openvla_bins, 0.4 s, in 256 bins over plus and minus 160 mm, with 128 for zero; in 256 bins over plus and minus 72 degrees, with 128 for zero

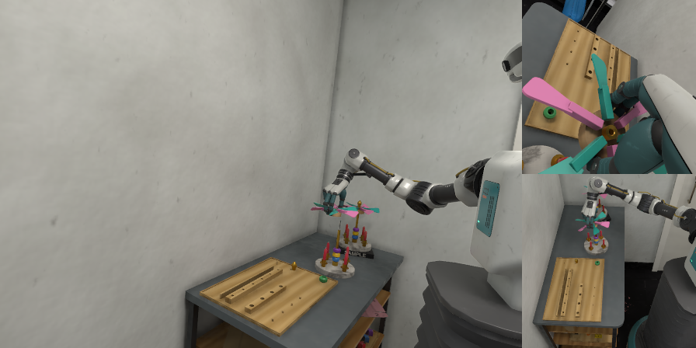R 304 154 1258, -10 99 11, -75 0 -66, 52, tips 15 13 124, 24 79 125, 6 80 125, -10 43 56, -22 42 51. Base. Camera 545, 9 -99 -12

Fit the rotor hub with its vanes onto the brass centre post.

154 131 163 128 132 128 98 128 128 128 128 128 128 128 128 128 128 128 128 128 128 128 128 128 128
